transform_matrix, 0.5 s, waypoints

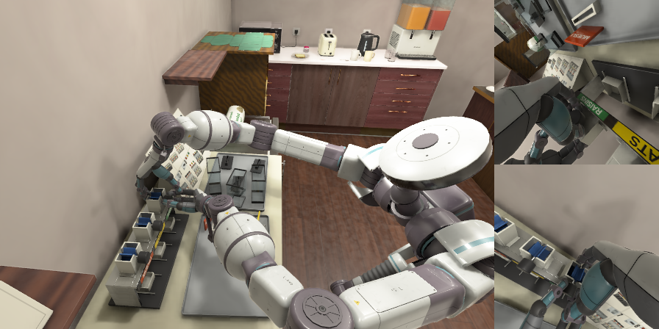R 888 -268 196, -26 7 -96, 94 -23 -27, 103, tips 22 -3 153, 34 121 154, 9 121 154. L 870 -263 160, 96 -28 -3, 27 90 35, 24, tips 21 -34 152, 35 -79 154, 9 -78 152. Base. Camera 727 517 867, -15 -79 -59, -98 18 1
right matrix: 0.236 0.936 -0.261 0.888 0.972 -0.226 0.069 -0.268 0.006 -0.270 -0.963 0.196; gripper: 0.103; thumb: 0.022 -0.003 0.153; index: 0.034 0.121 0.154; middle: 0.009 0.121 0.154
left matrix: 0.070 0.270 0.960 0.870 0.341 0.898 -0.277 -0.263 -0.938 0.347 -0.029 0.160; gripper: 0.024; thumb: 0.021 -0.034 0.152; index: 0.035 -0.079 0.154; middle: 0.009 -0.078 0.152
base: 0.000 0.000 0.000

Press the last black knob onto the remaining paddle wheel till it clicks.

right matrix: 0.228 0.933 -0.279 0.895 0.974 -0.217 0.072 -0.269 0.007 -0.288 -0.958 0.195; gripper: 0.079; index: 0.032 0.096 0.156; middle: 0.009 0.097 0.153
left matrix: 0.074 0.256 0.964 0.868 0.372 0.890 -0.265 -0.259 -0.925 0.378 -0.029 0.161; gripper: 0.009; thumb: 0.027 -0.077 0.135; index: 0.031 -0.059 0.147; middle: 0.008 -0.061 0.145
